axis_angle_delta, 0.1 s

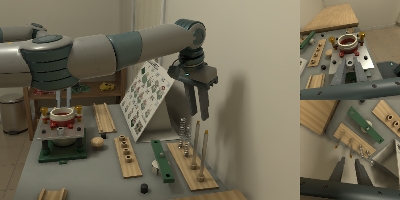R 884 -250 1012, 30 16 -94, -45 90 1, 34. L 461 95 916, -1 -83 -56, -100 1 -1, 24. Base. Camera 536 -932 1326, 25 90 -35, 97 -25 4

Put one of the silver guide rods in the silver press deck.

right position: 0.0 0.1 -1.0; rotation: -0.58 -0.35 0.74 0.7
left position: 0.0 0.0 -0.3; rotation: 0.79 -0.56 -0.25 0.3; gripper: 1.4
base: 0.0 0.0 0.0
